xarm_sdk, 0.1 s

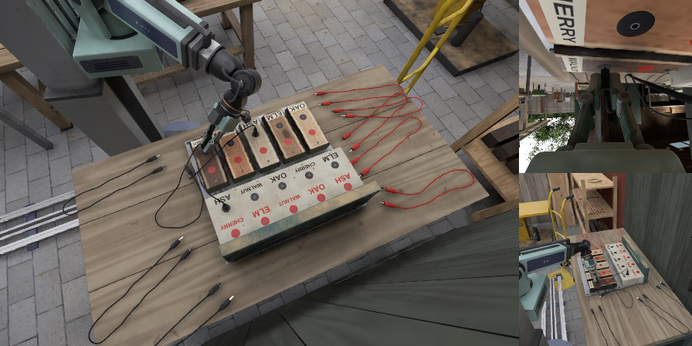R 261 -382 902, -62 -36 -70, 50 -87 0, 12. Base. Camera 373 -808 1606, 5 41 -91, 99 -13 -1
arm.set_servo_cartesian([260.8, -382.1, 902.1, 179.8, 45.6, 29.8])
arm.set_gripper_position(102)
base.move(0.0, 0.0, 0.0)

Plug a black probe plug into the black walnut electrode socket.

arm.set_servo_cartesian([261.4, -382.9, 888.5, 179.8, 45.1, 29.8])
arm.set_gripper_position(0)
